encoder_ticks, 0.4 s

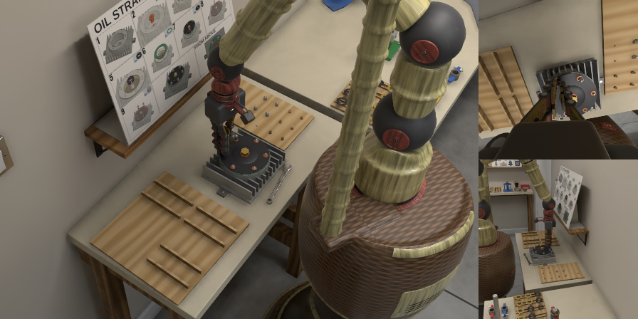R joints -37 0 47 108 0 26 20, 358 246 89, 0 0 -100, 28 -96 0, 6. Torso joints 262. Camera -601 755 1329, 56 -32 -77, -47 -88 3
1630,2045,2578,3275,2049,2341,2281,6,262

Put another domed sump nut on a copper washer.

1630,2048,2578,3276,2050,2337,2557,0,262
